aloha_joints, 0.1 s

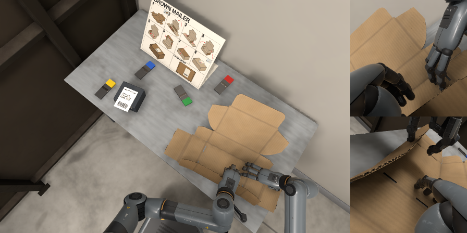R joints 32 34 -23 84 74 -86 -64, 579 -185 803, 2 -5 -100, -1 100 -5, 96, tips 17 -37 107, 32 130 106, 6 133 105, -21 131 104. L joints 25 12 -57 108 -16 -91 65, 511 -42 870, 19 2 -98, -98 -4 -19, 36, tips 16 -19 124, 26 -71 124, 6 -72 124, -13 -40 67. Torso joints 630. Base. Camera 359 163 1827, 28 14 -95, 49 -87 1
[0.438, 0.216, -0.992, 1.884, -0.283, -1.582, 1.133, 0.37, 0.016, -0.019, 0.124, 0.026, -0.071, 0.124, 0.006, -0.072, 0.124, -0.013, -0.040, 0.067, 0.563, 0.600, -0.400, 1.469, 1.297, -1.496, -1.116, 1.00, 0.017, -0.037, 0.107, 0.032, 0.130, 0.106, 0.006, 0.133, 0.105, -0.021, 0.131, 0.104, 0.630, 0.000, 0.000, 0.000]

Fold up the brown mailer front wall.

[0.458, 0.220, -0.982, 1.811, -0.280, -1.512, 1.150, 0.34, 0.017, -0.022, 0.124, 0.025, -0.071, 0.124, 0.006, -0.072, 0.124, -0.013, -0.040, 0.067, 0.579, 0.591, -0.442, 1.448, 1.254, -1.496, -1.092, 1.00, 0.018, -0.037, 0.106, 0.032, 0.130, 0.106, 0.006, 0.128, 0.111, -0.021, 0.131, 0.104, 0.629, 0.000, 0.000, 0.001]
